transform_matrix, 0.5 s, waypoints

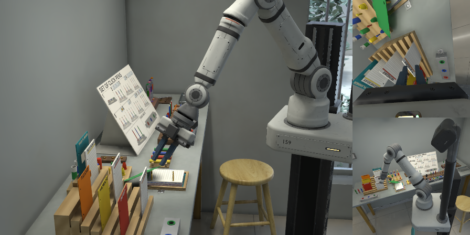R 570 -334 954, 45 -35 -82, 6 93 -37, 20. Base. Camera 1723 303 1531, -85 -43 -32, -45 89 0
matrix: -0.890 0.062 0.452 0.570 -0.115 0.928 -0.354 -0.334 -0.441 -0.367 -0.819 0.954; gripper: 0.020
base: 0.000 0.000 0.000

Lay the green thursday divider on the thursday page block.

matrix: -0.987 0.151 0.056 0.506 0.053 0.632 -0.773 -0.370 -0.152 -0.760 -0.632 0.901
